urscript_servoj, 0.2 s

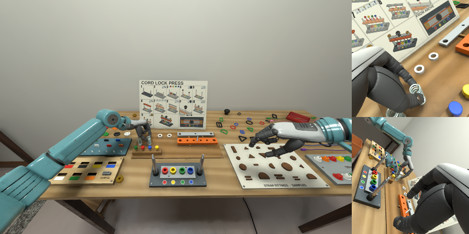R joints 38 87 -21 118 133 -51 -52, 441 -270 202, 15 35 -93, 37 85 38, 26, tips 15 19 124, 15 75 125, 6 44 74. L joints 67 33 -48 79 68 -61 18, 638 145 55, -13 -36 -92, -94 33 1, 7, tips 15 -31 124, 16 -61 125, 7 -44 68. Torso joints 211. Base. Head 0 35. Camera 198 0 500, 81 0 -58, 0 -100 0
servoj([0.6704, 1.5267, -0.3745, 2.0556, 2.3216, -0.8912, -0.9043]) # right
rq_move(187) # right
set_thumb([0.015, 0.019, 0.124]) # right
set_index([0.015, 0.075, 0.125]) # right
set_middle([0.006, 0.044, 0.074]) # right
servoj([1.1640, 0.5790, -0.8457, 1.3833, 1.1918, -1.0662, 0.3136]) # left
rq_move(236) # left
set_thumb([0.015, -0.031, 0.124]) # left
set_index([0.016, -0.061, 0.125]) # left
set_middle([0.007, -0.044, 0.068]) # left
set_torso([0.211])
set_base([0.000, 0.000, 0.0000])
set_head([-0.0013, 0.6195])

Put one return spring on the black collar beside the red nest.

servoj([0.6700, 1.5276, -0.3746, 2.0558, 2.3226, -0.8906, -0.9052]) # right
set_thumb([0.015, 0.018, 0.124]) # right
servoj([1.1750, 0.5820, -0.8425, 1.3928, 1.1941, -1.0809, 0.3233]) # left
rq_move(255) # left
set_thumb([0.016, -0.042, 0.121]) # left
set_index([0.017, -0.050, 0.122]) # left
set_middle([0.007, -0.044, 0.066]) # left
set_head([-0.0016, 0.6224])
